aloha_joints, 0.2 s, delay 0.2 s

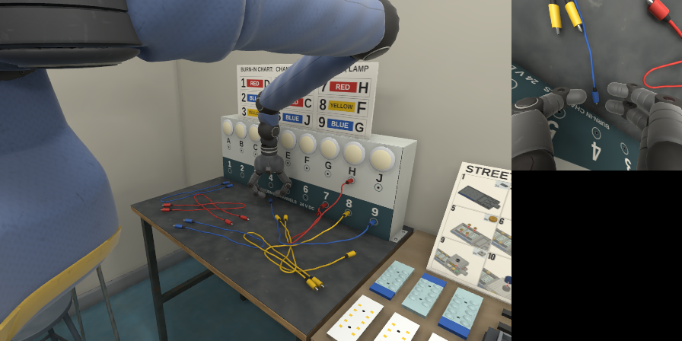R joints 93 31 -118 87 -60 -1 46, 867 -204 43, 11 1 -99, -17 98 0, 31, tips 0 -28 158, 15 26 160, -15 25 160. Torso joints 777. Base. Camera -148 -495 511, 89 31 -33, 32 -95 -1
[1.617, 0.543, -2.051, 1.513, -1.044, -0.022, 0.801, 0.20, 0.000, -0.028, 0.158, 0.015, 0.026, 0.160, -0.015, 0.025, 0.160, 0.777, 0.000, 0.000, 0.000]

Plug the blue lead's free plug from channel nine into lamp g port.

[1.608, 0.535, -2.050, 1.483, -1.031, -0.022, 0.779, 0.20, 0.000, -0.028, 0.158, 0.015, 0.026, 0.160, -0.015, 0.026, 0.160, 0.777, 0.000, 0.000, 0.001]
